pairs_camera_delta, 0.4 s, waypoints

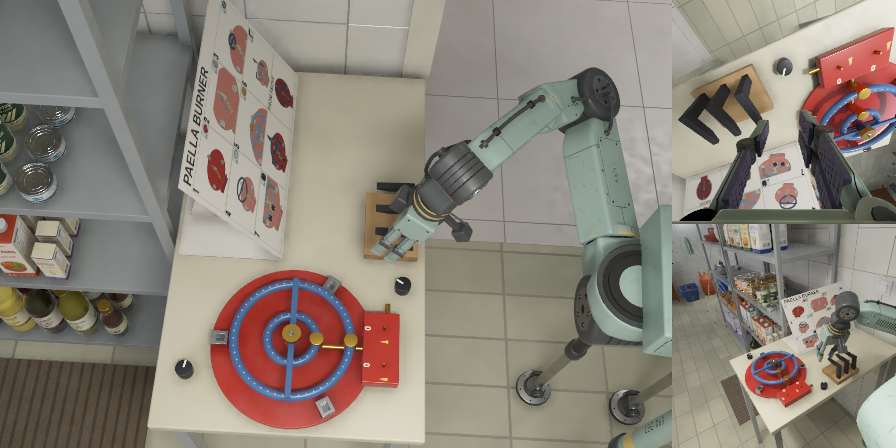R 94 27 1305, -34 40 85, -40 76 -51, 38. Camera 1323, 3 -44 -90

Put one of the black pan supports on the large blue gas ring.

position x=+46 y=-37 z=+16 rotation rx=+8.2 ry=-12.3 rz=-15.9
